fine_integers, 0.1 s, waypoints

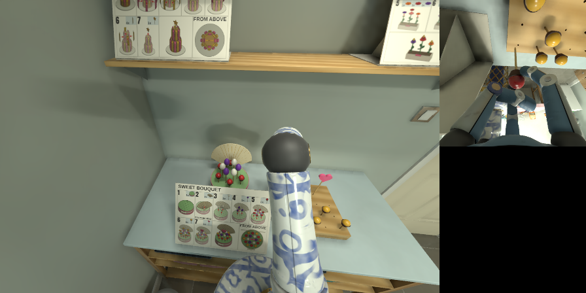R 444 -81 996, -38 -10 -92, -34 -91 24, 36, tips 0 28 103, 21 11 151, -23 11 151. Base. Camera 24 161 1629, 76 10 -64, 12 -99 0
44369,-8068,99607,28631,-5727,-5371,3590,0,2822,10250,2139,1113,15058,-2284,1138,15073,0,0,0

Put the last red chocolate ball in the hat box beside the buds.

45671,-6394,100607,28735,-2278,-5032,2124,0,2862,10287,1517,1003,14895,-1685,985,14918,2,29,0
